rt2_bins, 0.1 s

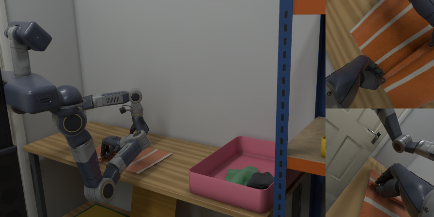R 374 36 832, -11 57 -82, -16 80 58, 0, tips 16 38 125, 21 52 126, 3 51 126, -13 47 122, -28 49 109. L 573 74 833, -11 56 -82, -16 80 57, 0, tips 16 -36 125, 22 -51 126, 3 -51 126, -13 -47 122, -28 -49 109. Base. Camera -562 -1389 1522, 65 71 -28, 72 -69 -5

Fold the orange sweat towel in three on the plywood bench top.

0 128 126 129 128 128 128 255 128 128 128 128 128 128 128 128 128 128 128 128 128 128 128 129 125 130 128 128 128 255 128 128 128 128 128 128 128 128 128 128 128 128 128 128 128 128 128 128
